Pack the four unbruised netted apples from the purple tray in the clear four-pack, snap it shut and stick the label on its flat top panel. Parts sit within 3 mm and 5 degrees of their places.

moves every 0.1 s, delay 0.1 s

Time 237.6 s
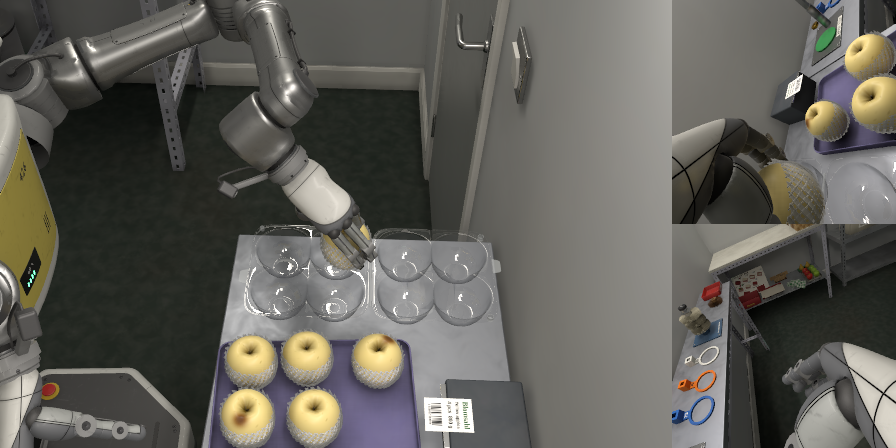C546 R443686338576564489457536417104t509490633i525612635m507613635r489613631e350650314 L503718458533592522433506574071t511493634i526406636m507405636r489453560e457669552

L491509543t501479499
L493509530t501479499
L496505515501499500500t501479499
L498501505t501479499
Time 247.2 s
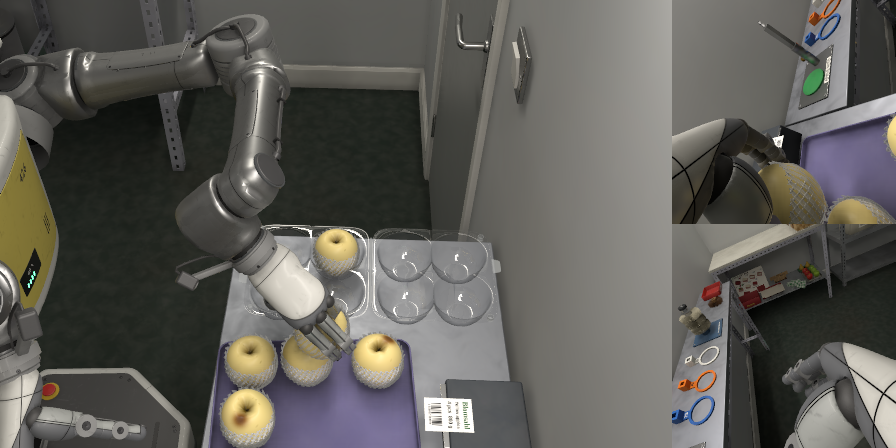C546 R443686338576564489457536417104t509490633i525612635m507613635r489613631e351651314 L495718414533591523432506573072t511494634i526407636m507405636r488453560e465667509

L506500558t501479499
L506504557t501479499
L505507550t501479499
L503509539t501479499
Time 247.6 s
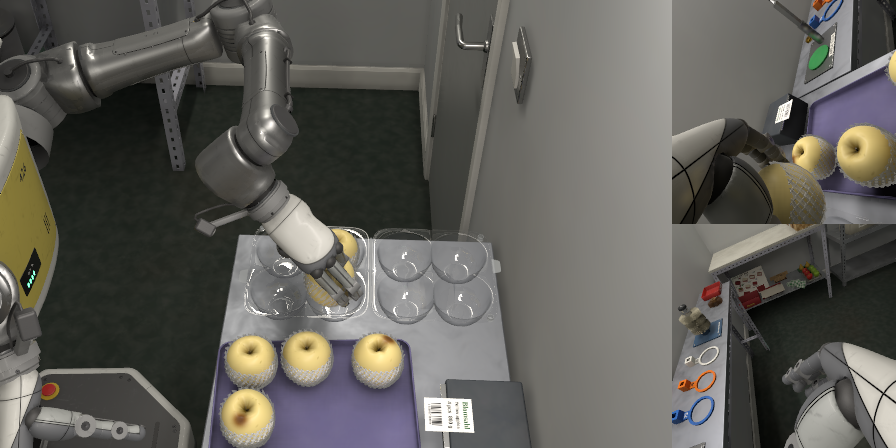C546 R443686338576564489457536417104t509490633i525612635m507613635r489613631e350650314 L499719440533592523432506574072t511494634i526407636m507405636r488453560e462669537

L501507524t501479499
L500503511t501479499
Lt501479499
Lt501479499
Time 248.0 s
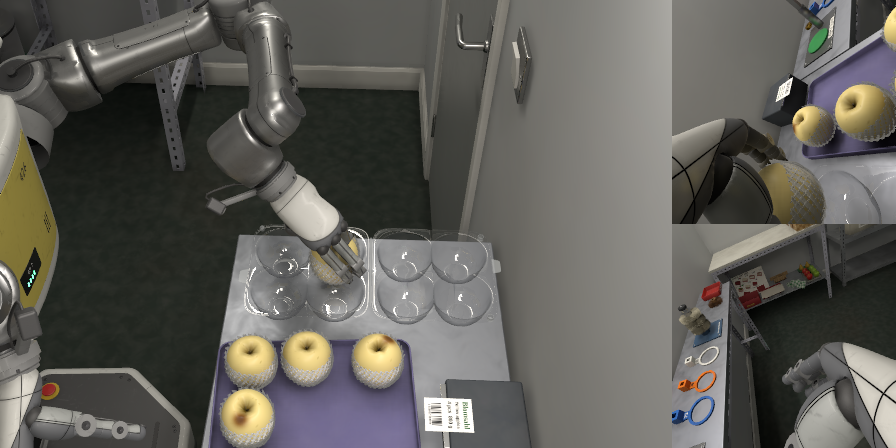C546 R443686338576564489457536417104t509490633i525612635m507613635r489613631e350650314 L500722449532592523432505573072t511494634i526407636m507405636r488453560e461670543

Lt501479499
L499505501t501479499
L498516502t501479499
L498525502t501479499e504519501
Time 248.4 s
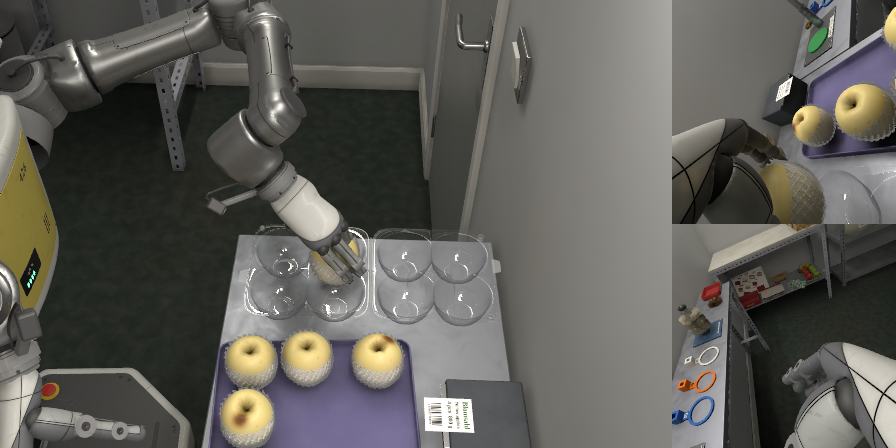C546 R443686338576564489457536417104t509490633i525612635m507613635r489613631e350650314 L500722449532592523432505573072t511494634i526407636m507405636r488453560e461671543

L498526502t501479499
L499523501t501478499
L499520501t501479499
L498515501t501481499i499508500m499510499r501501501
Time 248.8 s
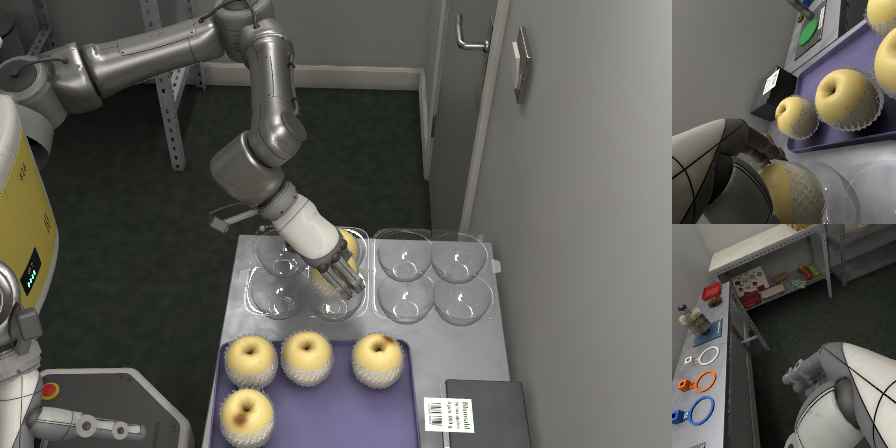C546 R443686338576564488457536417104t509490633i525612635m507613635r489613631e350650314 L500734449532592523432505573072t511494634i526407636m507405636r488453560e463678543

L498507501t500491500i499501500m500503499r501502505
Lt499502500i500494500m500496500r501503508
Lt499506500i500492500m500493500r500500507
Lt499507500i500493500m500493500r500501506
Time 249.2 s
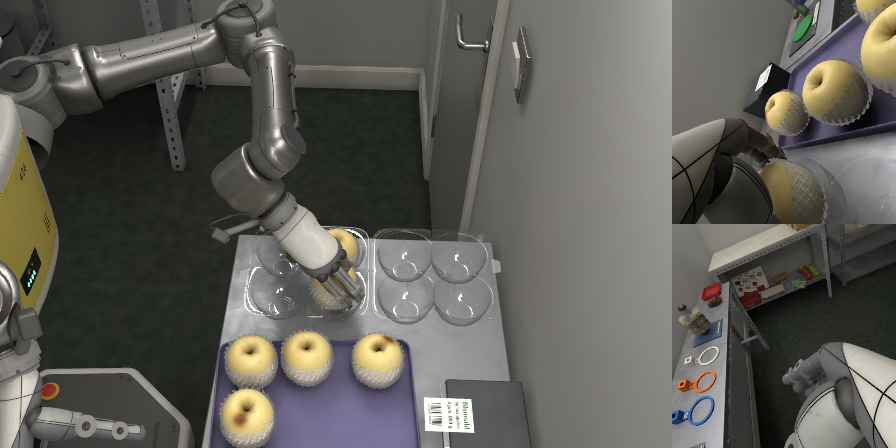C546 R443686338576564488457536417104t509490633i525612635m507613635r489613631e350650314 L499737449532592523432505573075t511494634i526404635m507403635r489455565e463680543

Lt499505500i500496500m500496500r500501504
Lt500501500i500499500
hold
Li500501500
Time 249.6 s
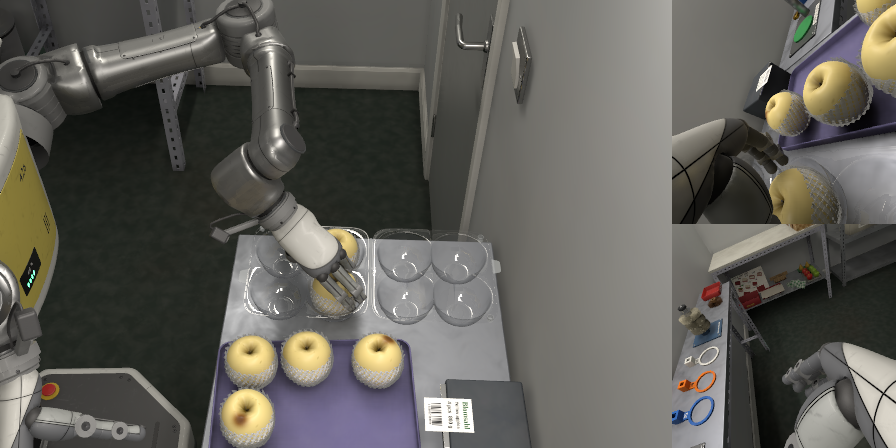C546 R443686338576564488457536417104t509490633i525612635m507613635r489613631e350650314 L499737449532592523432505573088t510501634i526397636m507397636r490457571e463680543

hold
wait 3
L499500501
hold
L499500500
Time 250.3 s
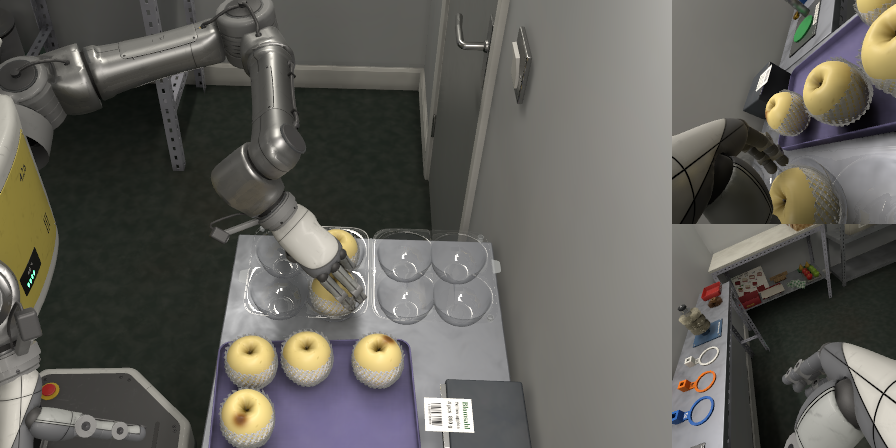C546 R443686338576564488457536417104t509490633i525612635m507613635r489613631e350650314 L499737449532592523432505573087t510500634i526398636m507397636r490457571e463680543

hold
hold
L499486501t500502500i500497500m500498500
L499473499
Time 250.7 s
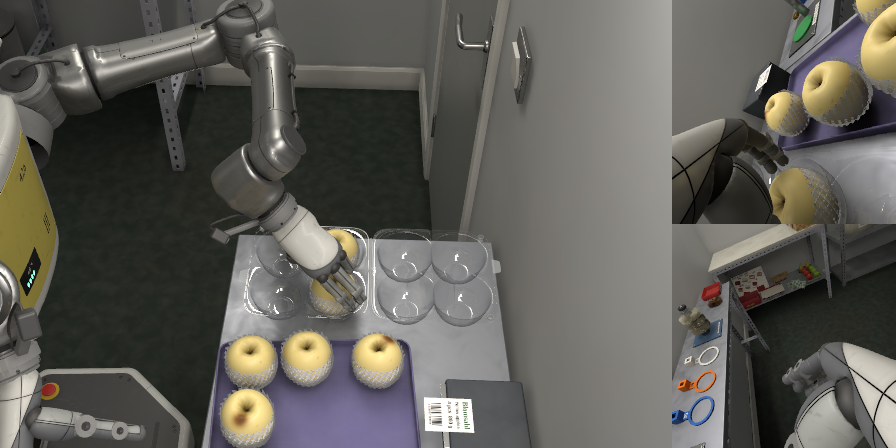C546 R443686338576564488457536417104t509490633i525612635m507613635r489613631e350650314 L499737449532592523432505573087t510500634i526398636m507397636r490457571e463679542

L495465490i500498500
L491466477t500501500
L487477462
L485490452
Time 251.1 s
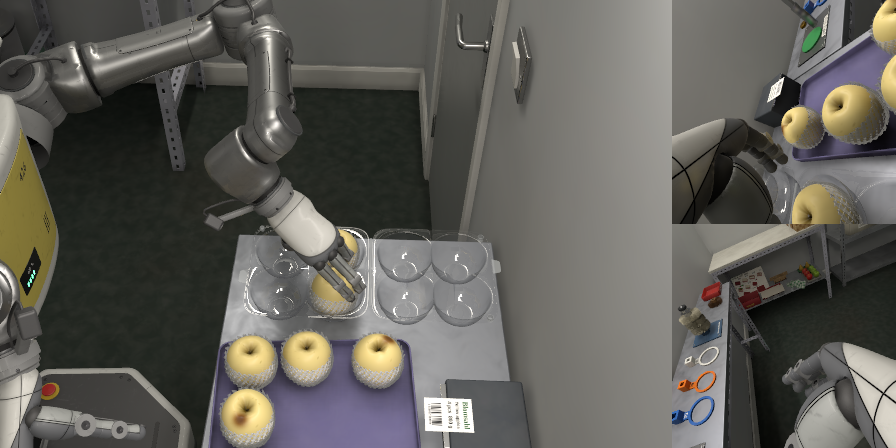C546 R442686338576564488457536417104t509490633i525612635m507613635r489613631e350650314 L497724443532592523432505573091t510503634i526395636m507395636r490457571e464671534

L483501448
L483507451
L486510462
L490510473
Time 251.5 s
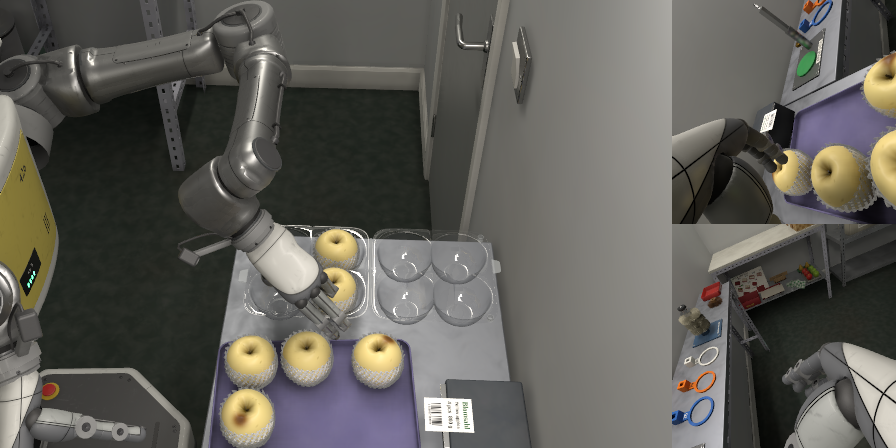C546 R443686338576564488457536417104t509490633i525612635m507613635r489613631e351650314 L491725422532592524432505573092t510503634i526395636m507395636r490457571e466671514

L494506487
L497502496
hold
hold
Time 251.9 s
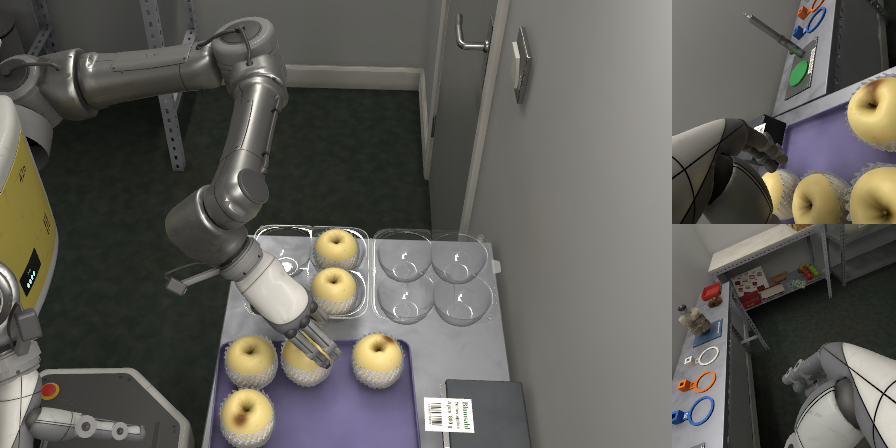C546 R443686338576564488457536417104t509490633i525612635m507613635r489613631e351650314 L489728417532592524432505573092t510503634i526395636m507395636r490457571e466671510

L499510501
L499520501e503516498
L499525501e503518496
L499524501e503518498
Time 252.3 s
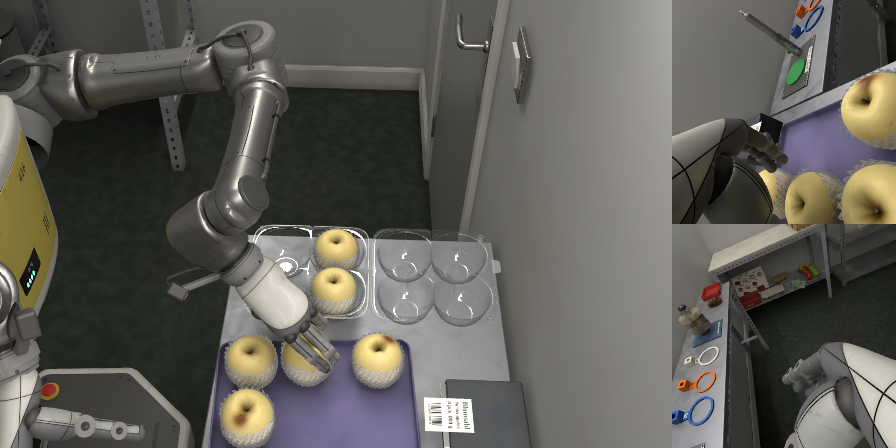C546 R442686338576564488457536417104t509490633i525612635m507613635r489613631e351650314 L489733417532592524432505573092t510503634i526395636m507395636r490457571e467676509

L499522501
L498518501
L499511501
hold
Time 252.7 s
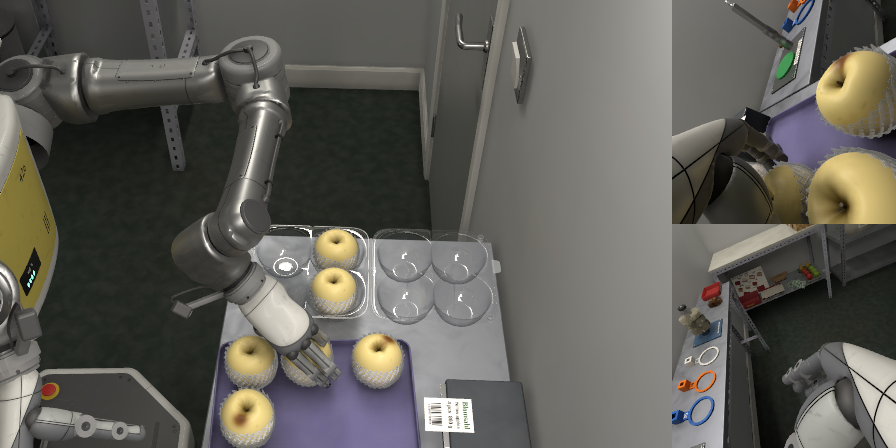C546 R443686338576564488457536417104t509490633i525612635m507613635r489613631e351650314 L489742417532592523432505573092t510503634i526395636m507395636r490457571e468681509

hold
Lt500499500i500501500m500501500
Lt501495500i500505500m500505500
Lt501492500i500508500m500508500
Lt502490500i500510500m500510500
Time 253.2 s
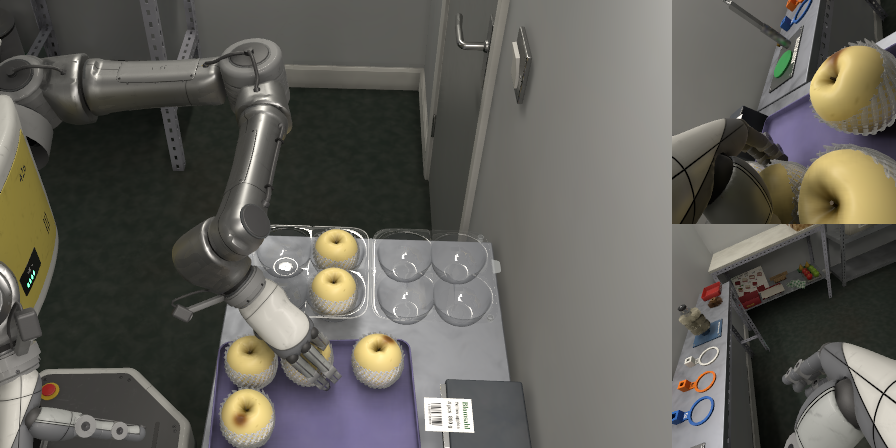C546 R443686338576564488457536417104t509490633i525612635m507613635r489613631e351650314 L489742417532592523432505573085t510500634i526398636m507398636r490457571e468681509

Lt502490500i500510500m500511500
Lt501494500i500504500m500506500
Lt500492500m500504499r500500499
Lt501483500i499506500m500507499r500500497
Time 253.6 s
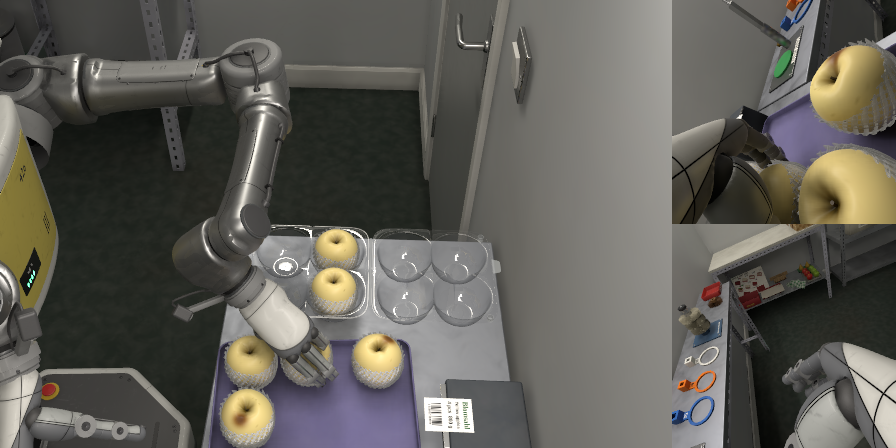C546 R443686338576564488457536417104t509490633i525612635m507613635r489613631e351650314 L489742417532592523432505573074t511496634i526406636m507405636r490457571e468681509

Lt501478499i499509500m499510498
Lt501478499r500500497
Lt501479499r500500497
Lt501479499i499509500m500511499r500500497
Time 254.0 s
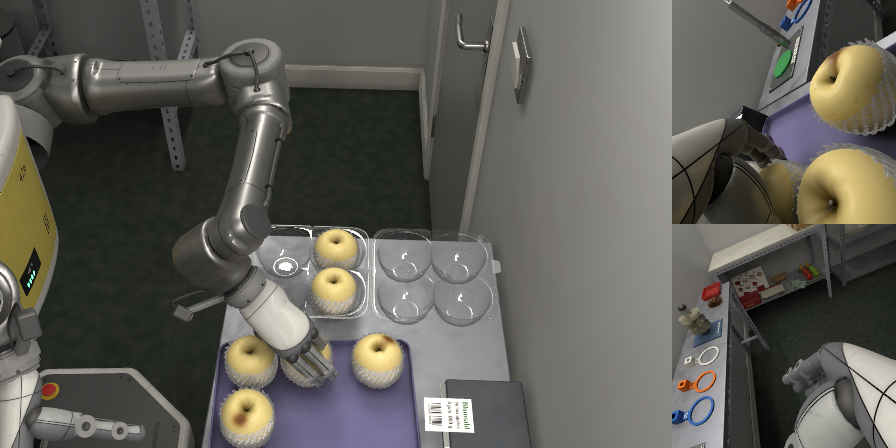C546 R443686338576564489457536417104t509490633i525612635m507613635r489613631e351650314 L489742417532592523432505573072t511494634i526406636m506405635r490457568e468681509

Lt501479499r500500497
L499498501t501479499r500499497
L499493501t501479499r500499497
L499486501t501479499r500499497
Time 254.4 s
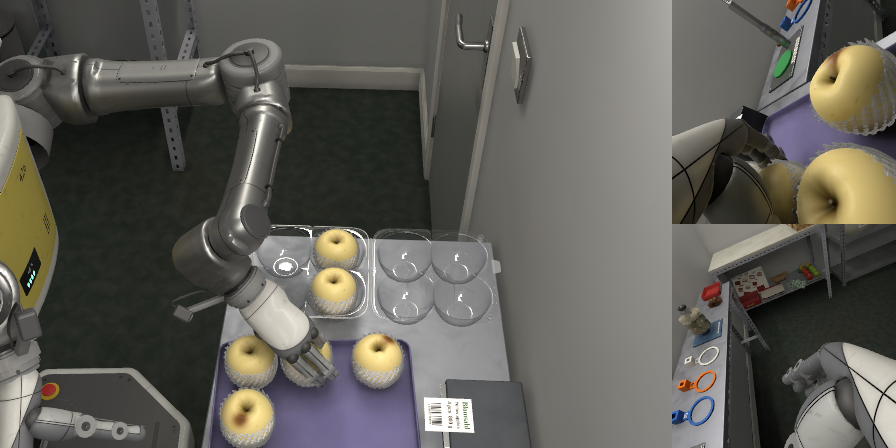C546 R443686338576564488457536417104t509490633i525612635m507613635r489613631e351650314 L489742417532592523432505573072t511494634i526406636m507405635r490456564e468680509

L499476501t501479499
L498468501t501479499r500499498
L497459504t501479499
L495455510t501479499r499498499
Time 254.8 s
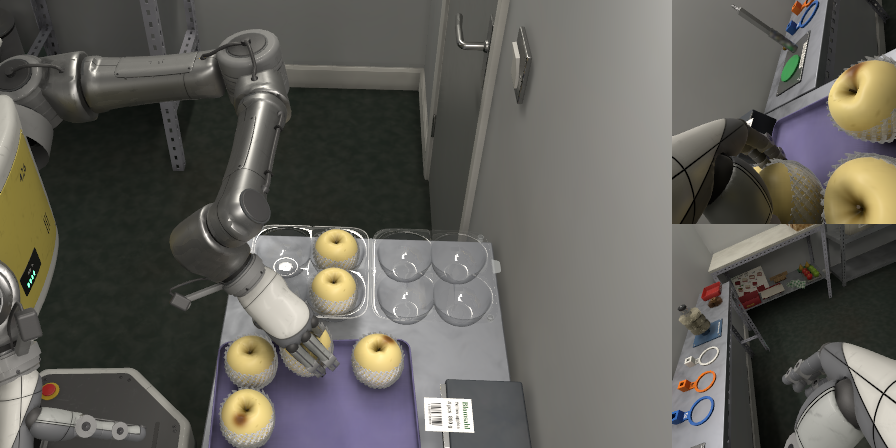C546 R443686338576564488457536417104t509490633i525612635m507613635r489613631e351650314 L489732417532592523432505573072t511493634i526406636m507405635r489455561e466673510

L491462523t501479499
L487473536499500501500t501479499e496490535
L484486545t501479499e495496543
L483495548t501479499
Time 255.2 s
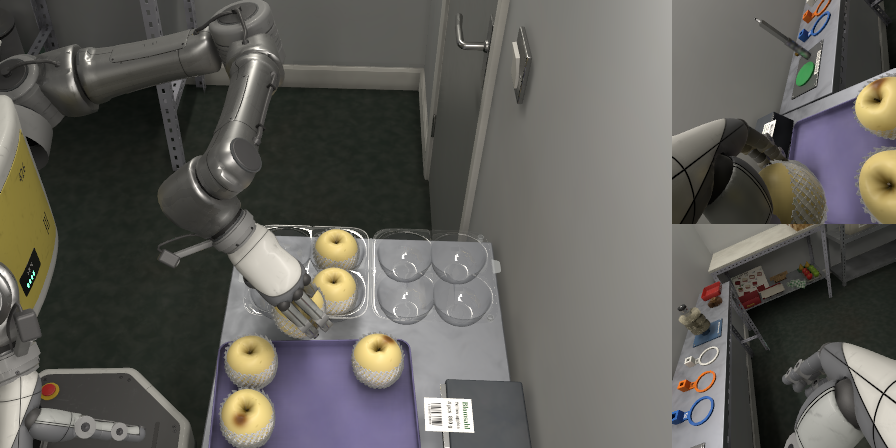C546 R443686338576564489457536417104t509490633i525612635m507613635r489613631e351651314 L485719427532592522432506574072t511493634i526406636m507405635r489453560e464667523

L483502547500500501500t501479499
L483506543t501479499
L486508535500499501500t501479499
L490508525t501479499
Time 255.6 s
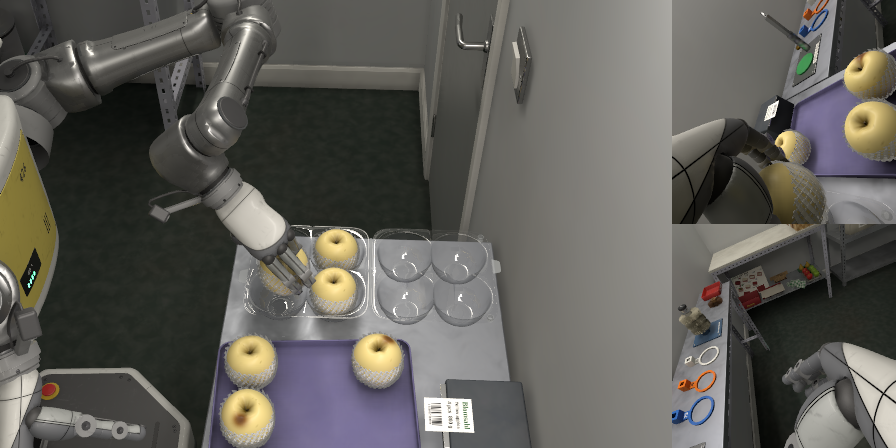C546 R443686338576564489457536417104t509490633i525612635m507613635r489613631e350651314 L479720445532592521433506574072t511493634i526406636m507405635r489453560e461667540

L494505513t501479499
L497502505t501479499
Lt501479499
Lt501479499
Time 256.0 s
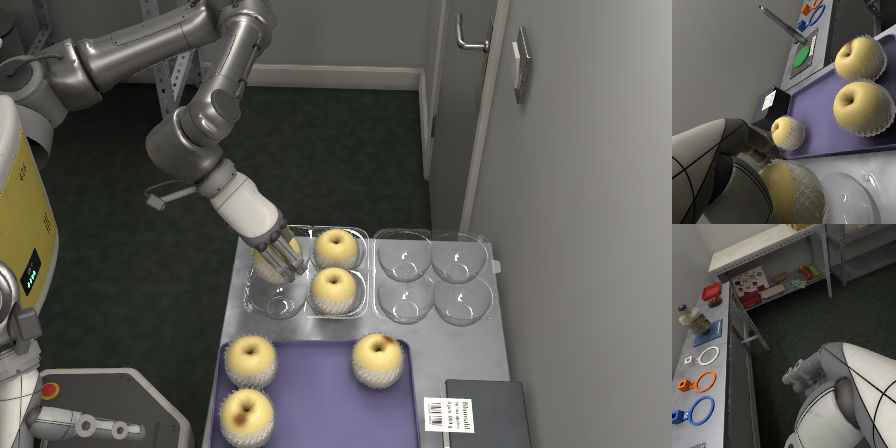C546 R443686338576564489457536417104t509490633i525612635m507613635r489613631e350651314 L477722450531593522432506573072t511493634i526406636m507405635r489453560e460668543

L499501501t501479499
L498511501t501479499
L498521502t501479499
L498525502t501479499
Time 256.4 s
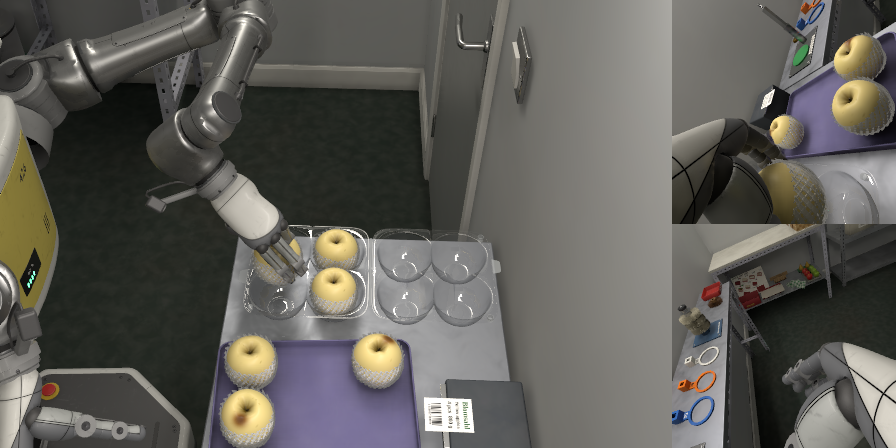C546 R443686338576564488457536417104t509490633i525612635m507613635r489613631e351651314 L477725450531593522432505573072t511493634i526406636m507405635r489453560e461670543

L498524501t501479499
L498522501t501479499
L499519501t501479499
L499512501t500486499i499505500m500506499r500501502
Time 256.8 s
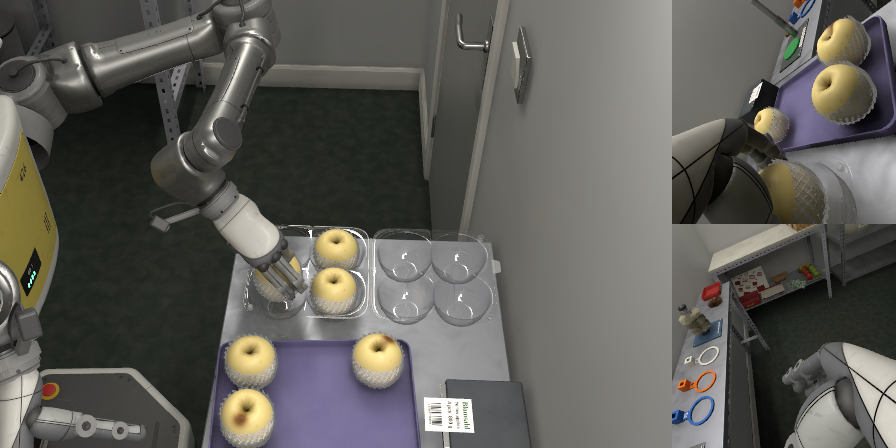C546 R443686338576564489457536417104t509490633i525612635m507613635r489613631e351651314 L477735450531593522432505573072t511493634i526406636m507405635r489453560e462676542

Lt499498500i499498500m500499500r501503507
Lt499506500i500493500m500494500r501502506
Lt499507500i500492500m500493500r501503508
Lr500501506
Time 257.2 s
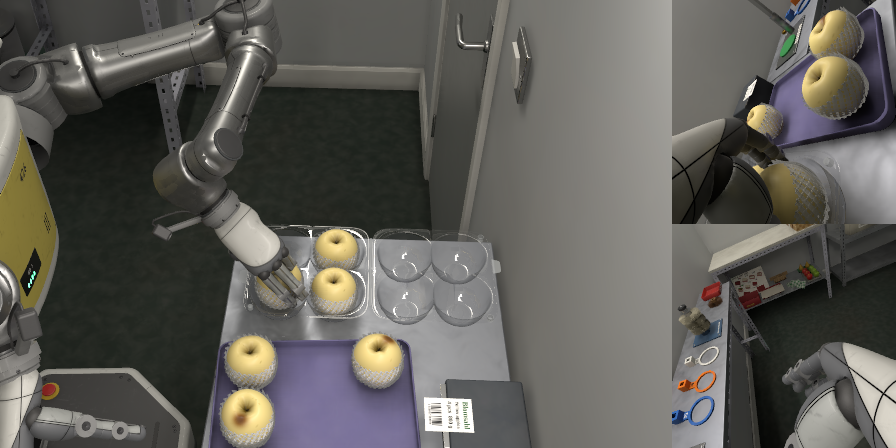C546 R443686338576564488457536417104t509490633i525612635m507613635r489613631e351651314 L477738450531593522432505573076t511495634i526403636m507402635r489456566e463677542

Li500498500m500498500
hold
hold
hold
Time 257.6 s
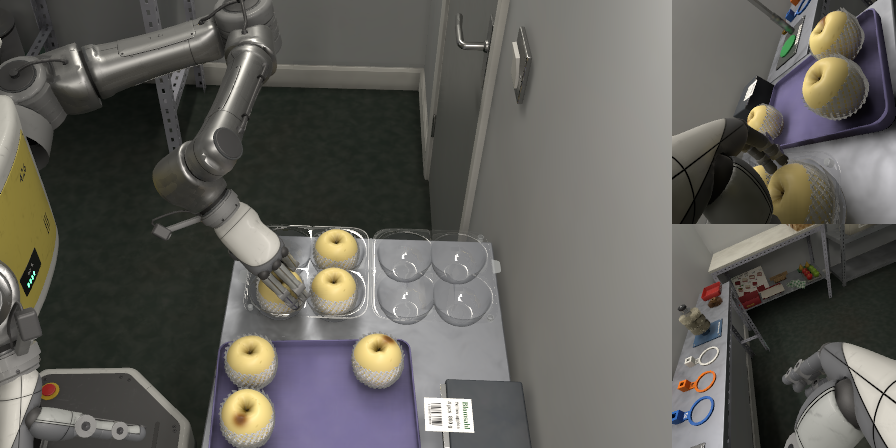C546 R443686338576564488457536417104t509490633i525612635m507613635r489613631e351651314 L477737450531593522432505573087t510501634i526397636m507397635r489457572e463677542

Lt500499500
L499496501t500502500i500498500m500498500
L499486501
L499475499
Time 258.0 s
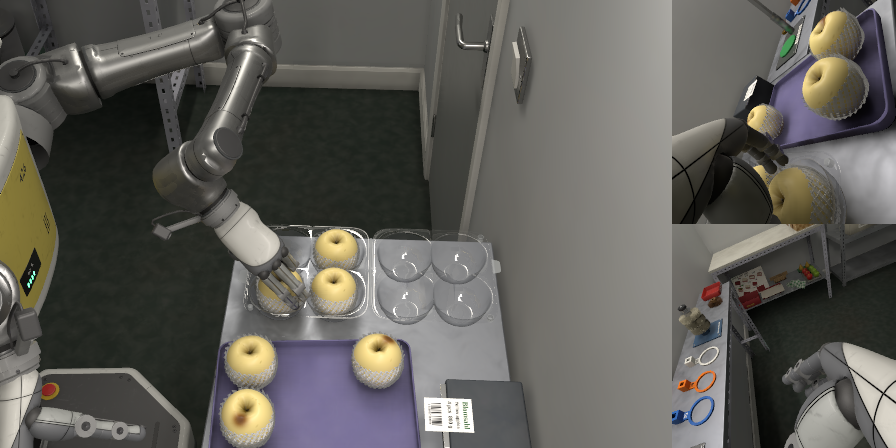C546 R443686338576564488457536417104t509490633i525612635m507613635r489613631e351651314 L477737450531593522432505573089t510501634i526396636m507397635r489457572e462676542

L497466493500498500500
L495468483500495500500
L491478468500491500500
L489490456501488500500
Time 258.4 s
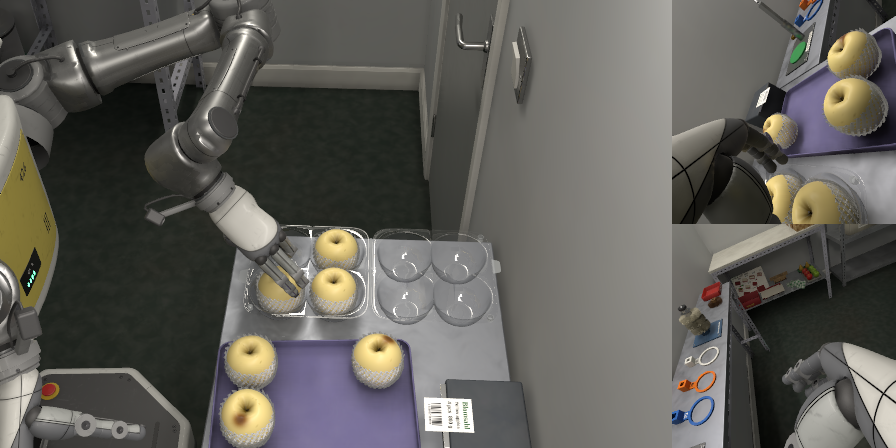C546 R442686338576564488457536417104t509490633i525612635m507613635r489613631e351651314 L476724445530593523429506570091t510503634i526395636m507396635r489457572e463667533

L488497451501486499500e508494428
L488501452501488499500e504500431
L488505456500491499500
L490509462500494499500
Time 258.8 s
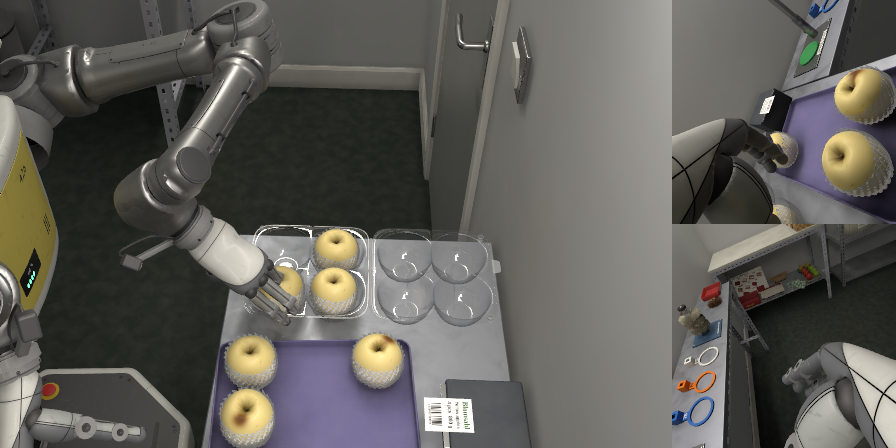C546 R443686338576564488457536417104t509490633i525612635m507613635r489613631e351650314 L471724425525592530417504556091t510503634i526395636m507396635r489457572e465666505

L492510471
L494508481
L497504492
hold
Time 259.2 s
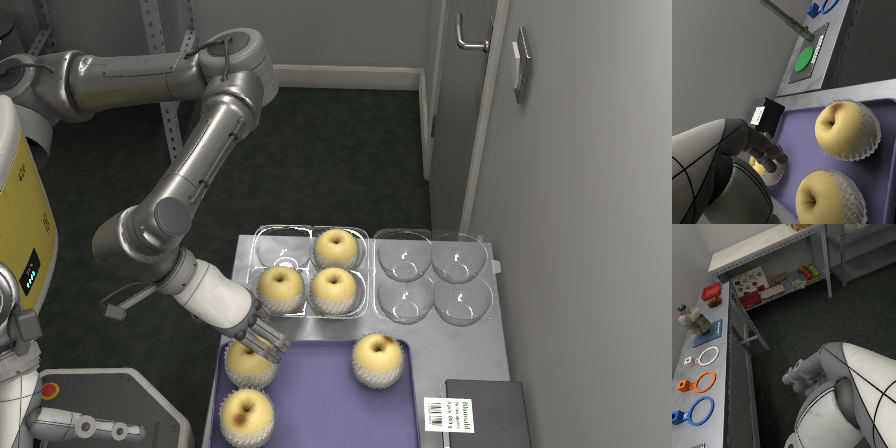C546 R443686338576564488457536417104t509490633i525612635m507613635r489613631e351650314 L469728414524592531415505553091t510503634i526395636m507396635r489457572e463668494

hold
hold
L499509501
L499519501
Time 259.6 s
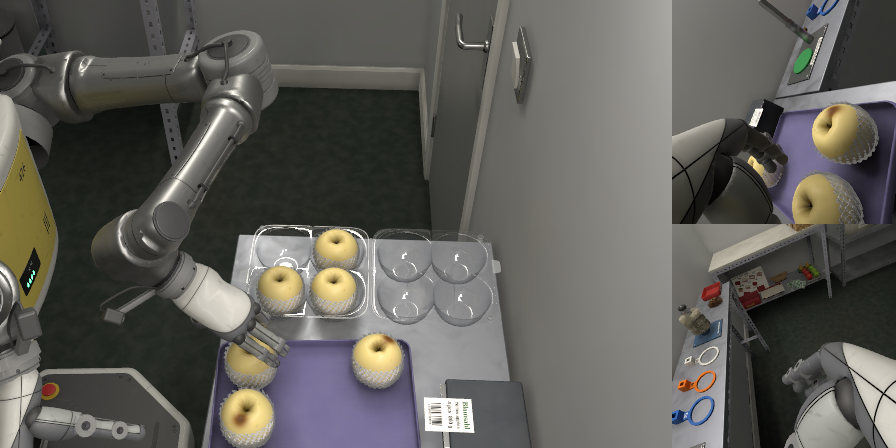C546 R443686338576564488457536417104t509490633i525612635m507613635r489613631e351650314 L469728414525592530415505553091t510503634i526395636m507396635r489457572e464668494

L499525501
L499524501
L498522501e503517498
L498519501
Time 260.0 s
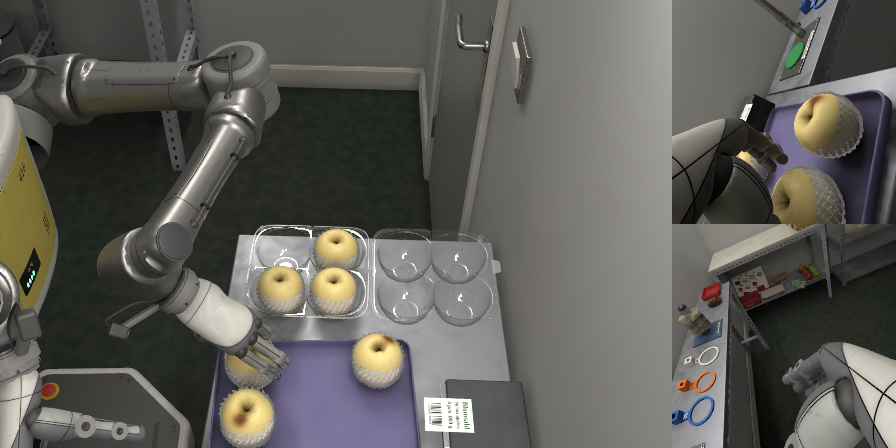C546 R443686338576564488457536417104t509490633i525612635m507613635r489613631e351650314 L469738414525592530415505553091t510503634i526395636m507396635r489457572e465674493

L499511501
hold
L499499501
Lt500499500i500501500m500502500
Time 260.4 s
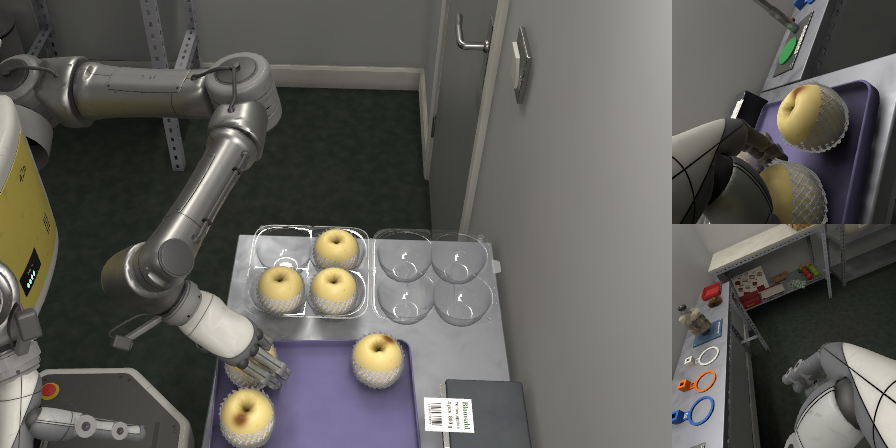C546 R443686338576564488457536417104t509490633i525612635m507613635r489613631e351650314 L469742414525592530415505553091t510503634i526395636m507396635r489457572e465676492

Lt501495500i500505500m500505500
Lt501492500i500508500m500509500
Lt502490500i500510500m500510500
Lt502490500i500510500m500511500
Lt502489500i500510500m500505500
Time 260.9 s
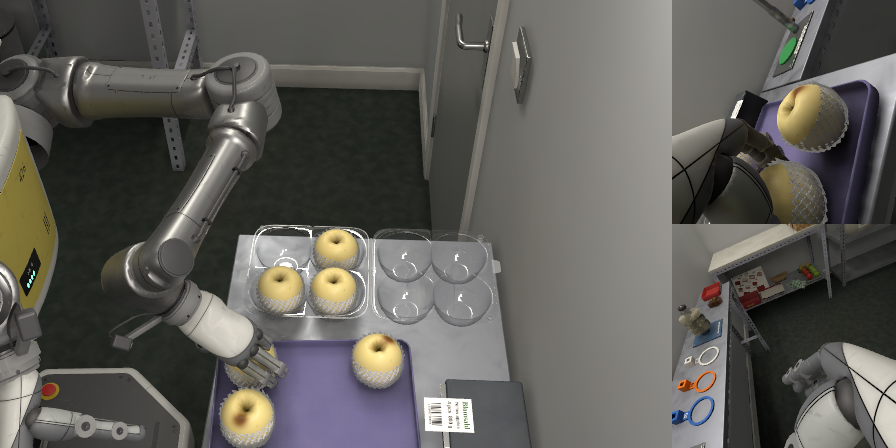C546 R443686338576564488457536417104t509490633i525612635m507613635r489613631e351650314 L469742414525592530415505553075t511495634i526405636m507404635r489457572e465676492

Lt500500501i500504500m500501500
Lt500499500i499500500
Lt500491500i499503500m500504499r500500499
Lt501482500i499507500m500508499r500500497
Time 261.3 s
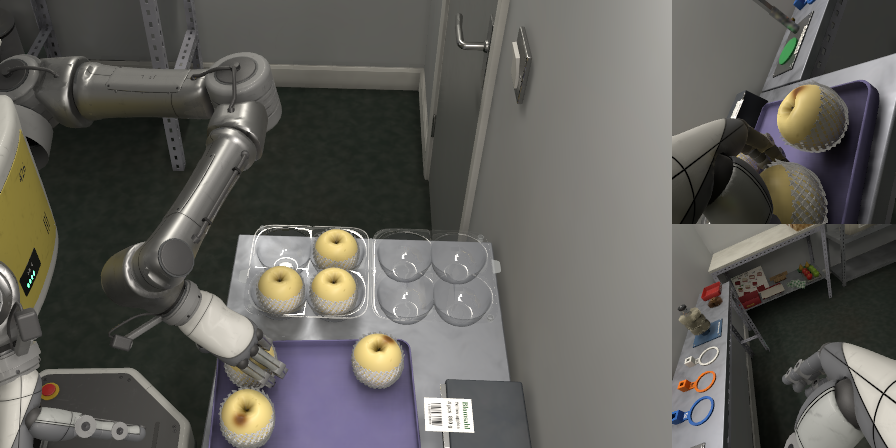C546 R443686338576564488457536417104t509490633i525612635m507613635r489613631e351650314 L469742414525592530415505553075t511496634i526406636m507405635r489457571e465676492

Lt501478499i499510500m500510499
Lt501479499r500500497
Lt501479499r500500497
Lt501479499r500500497
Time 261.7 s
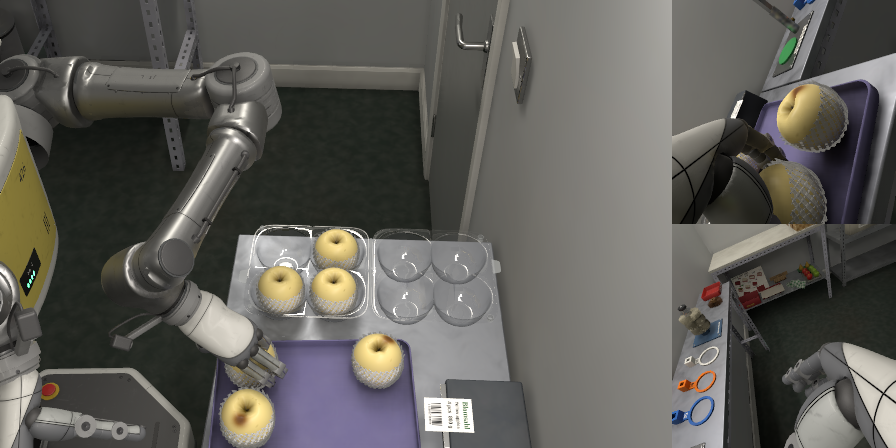C546 R443686338576564489457536417104t509490633i525612635m507613635r489613631e351650314 L469742414525592530415505553073t511494634i526407636m507405635r489457567e465676492

Lt501480499m500511499r500500497
L499498501t500497500i500501500m500502500r500500505
L499492501t500489500i499504500m500505500r500500504
L499483501t501482499i499508500m500509499r500499500
L499470501t501478499i499510500m500510499r500500497
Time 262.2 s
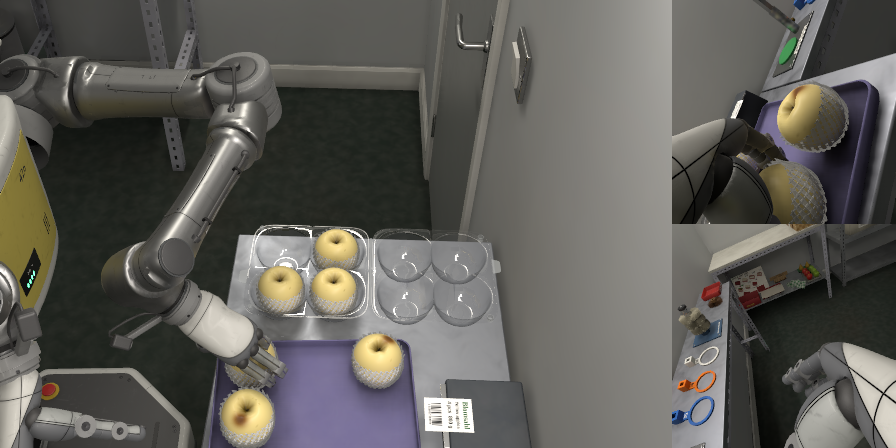C546 R443686338576564489457536417104t509490633i525612635m507613635r489613631e351650314 L469741414525592530415505553074t511495634i526406636m507404636r489457570e465675493

L499459502t501479499r500500497
L500453512t501479499r500500497e497476516
L503454524t501479499
L506468540499500501500t501479499r500499497
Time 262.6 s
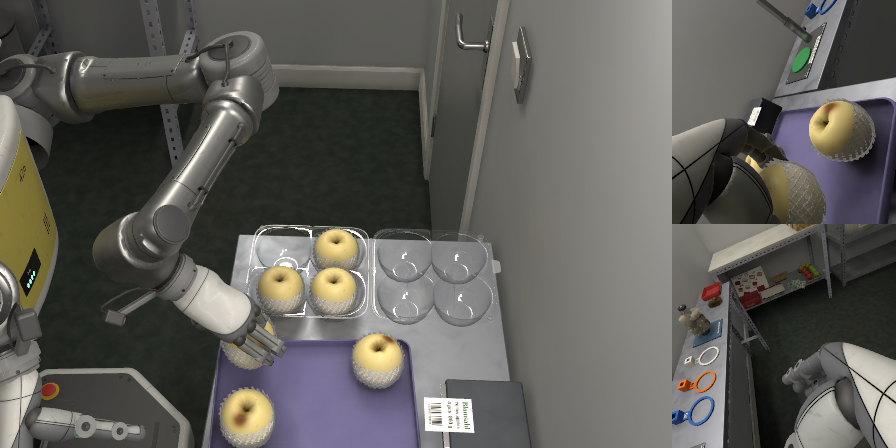C546 R442686338576564489457536417104t509490633i525612635m507613635r489613631e351651314 L469725417525592530416505553072t511494634i526406636m507404636r489456565e464665499

L508484552t501479499r500499497
L509495558t501479499
L508497558t501479499r500499498e498504561
L508498558t501479499
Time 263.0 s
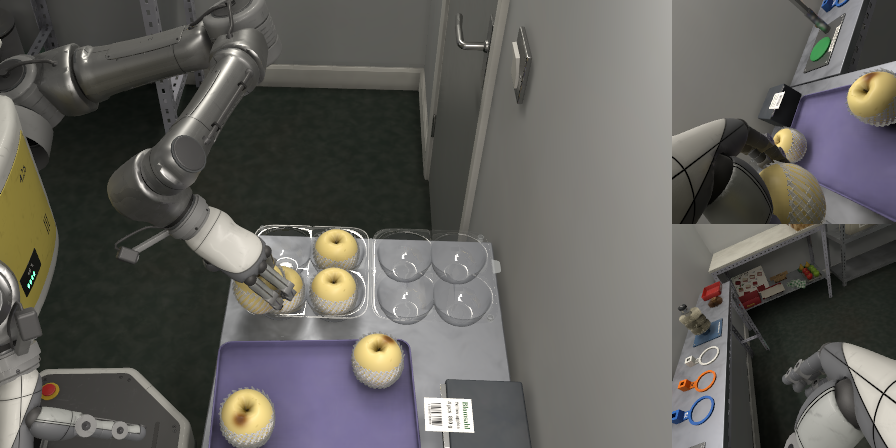C546 R443686338576564489457536417104t509490633i525612635m507613635r489613631e351651314 L473718438524593529416506553072t511493634i526406636m507404636r489455562e463663523

L508499557500500500500t501479499r500499499
L508502557t501479499r500499499
L508505554t501479499
L506508544500499501500t501479499
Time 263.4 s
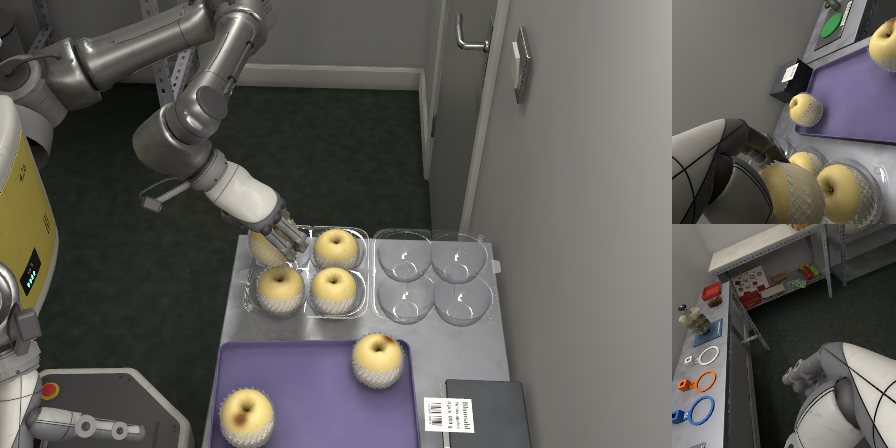C546 R443686338576564489457536417104t509490633i525612635m507613635r489613631e350650314 L476719461524593528416506554072t511493634i526406636m507404636r489454560e457666549

L504508531t501479499
L502505516t501479499
Lt501479499
Lt501479499
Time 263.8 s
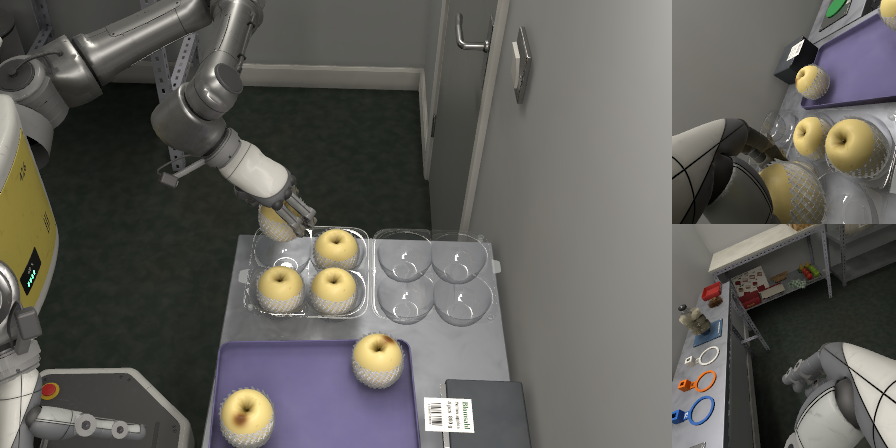C546 R443686338576564489457536417104t509490633i525612635m507613635r489613631e350650314 L478722472523593528415505553072t511493634i526406636m507404636r489454560e454668558

Lt501479499
L499500501t501479499
L498510502t501479499
L497521502t501479499
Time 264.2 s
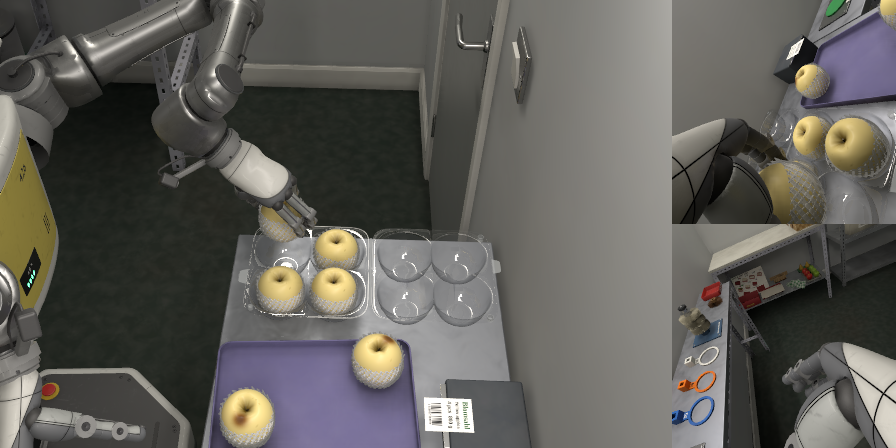C546 R443686338576564488457536417104t509490633i525612635m507613635r489613631e350650314 L479723472523593528415505553072t511493634i526406636m507404636r489454560e454669557

L498526501t501479499
L498524501t501479499
L498521500t501479499
L498520501t501480499
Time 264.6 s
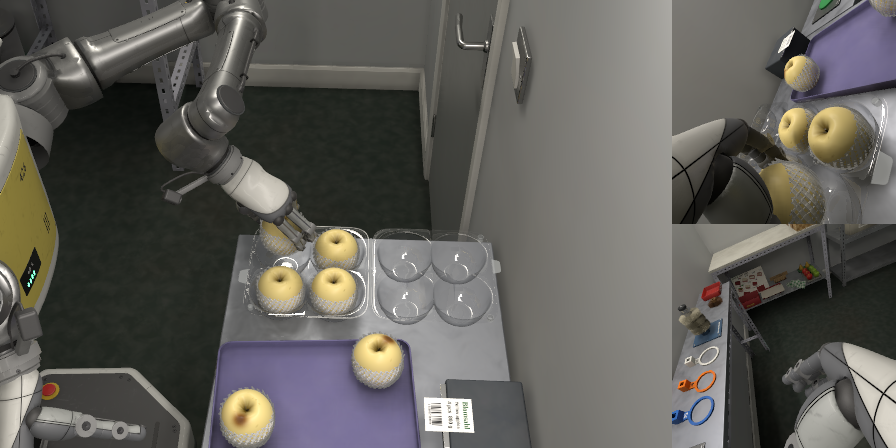C546 R443686338576564489457536417104t509490633i525612635m507613635r489613631e350650314 L478733472523593529415505553072t511493634i526406636m507404636r489454560e456675557

L499512501t500486500i499506500m500507499r500501502
Lt499498500i499498500m500499499r500503506
Lt499506500i499492500m500494500r500501508
Lt499506500i499492500m500494500r500500508
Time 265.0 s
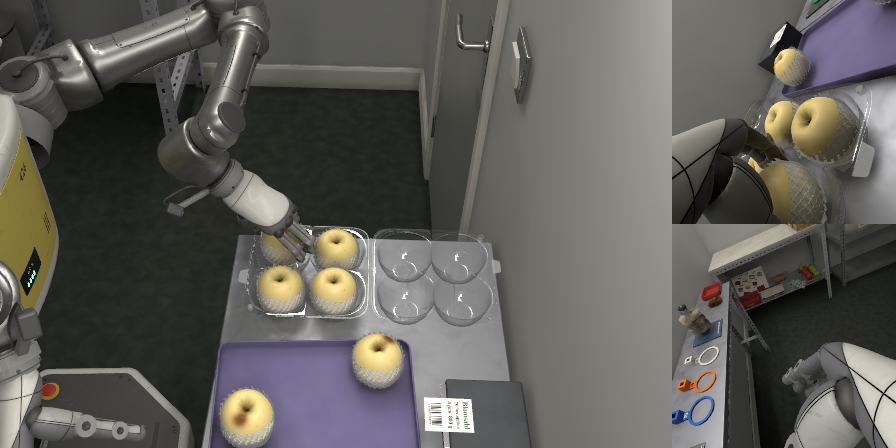C546 R443686338576564488457536417104t509490633i525612635m507613635r489613631e350650314 L478738472523593528415505553075t511494634i526404636m507403635r489456564e456677557

Lt499506499m500495500r500500506
Lt500503500
Lt500501500
hold
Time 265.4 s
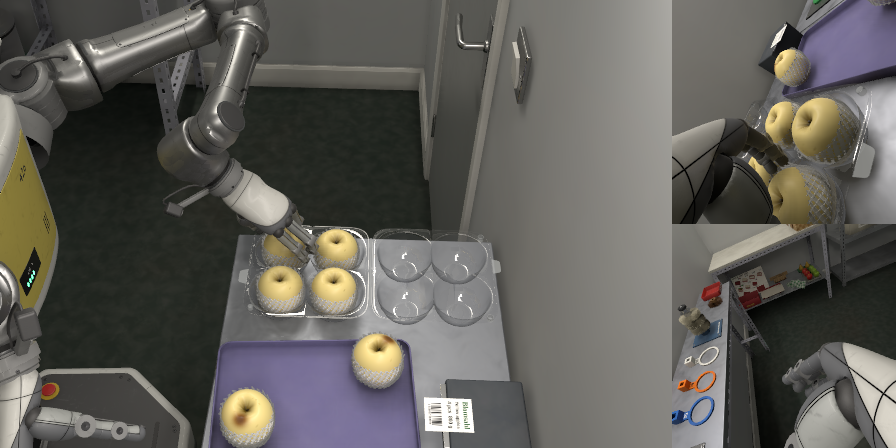C546 R443686338576564488457536417104t509490633i525612635m507613635r489613631e351650314 L478737472523593528415505553087t510501634i525398636m507397635r489456571e456677557

hold
L499487501
L499476501
L499471501
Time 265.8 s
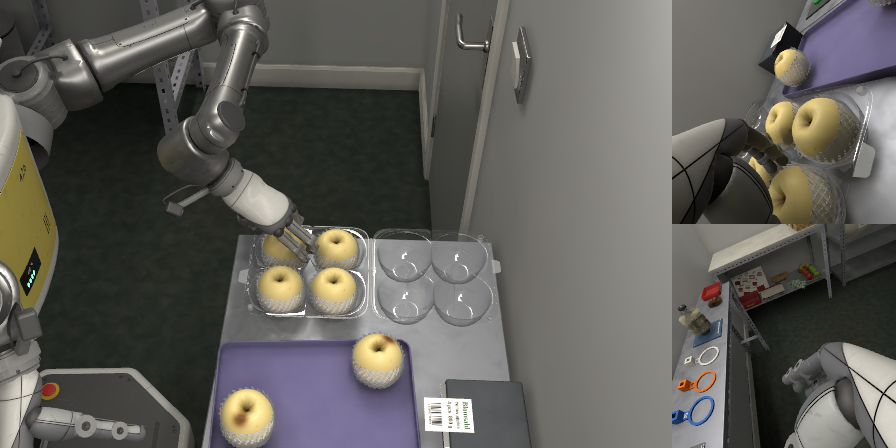C546 R443686338576564488457536417104t509490633i525612635m507613635r489613631e350650314 L478734472523593528415505553087t510501634i525398636m507397635r489456571e456674557

L499474501
L499484501
hold
hold
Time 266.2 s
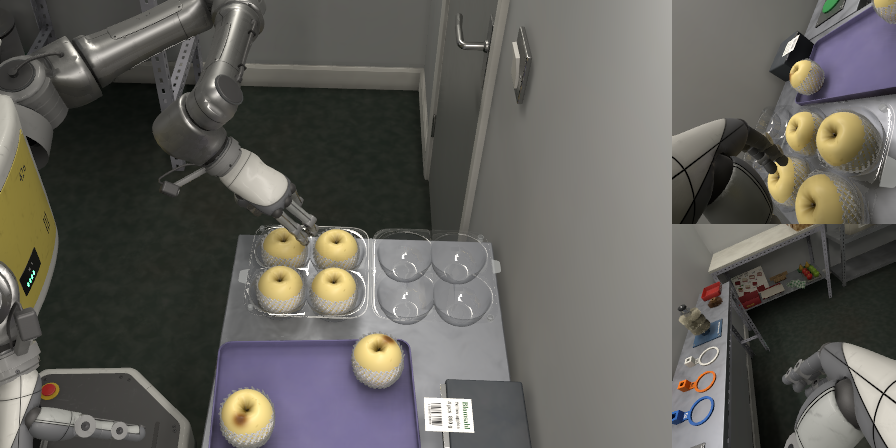C546 R442686338576564488457536417104t509490633i525612635m507613635r489613631e351650314 L478726472523593528415505553087t510501634i525398636m507397635r489456571e454670557

hold
hold
Lt500501500i499499500m499507499
Lt499504500i496495500m498529491
Lt499507500i493492499m499550468
